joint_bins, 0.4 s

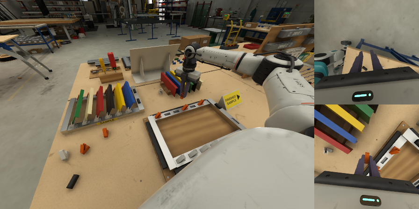R joints 92 68 -94 78 -89 89 87, 485 -487 76, 0 0 -100, -97 -23 0, 15. L joints 118 72 -106 113 102 -97 -36, 391 350 168, 0 0 -100, 97 22 0, 29. Torso joints 363. Base. Head -34 43. Camera 139 -47 487, 60 -41 -68, -57 -82 0

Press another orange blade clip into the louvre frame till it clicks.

136 137 124 140 129 132 19 0 128 128 128 128 128 128 128 58 128 128 128 128 128 128
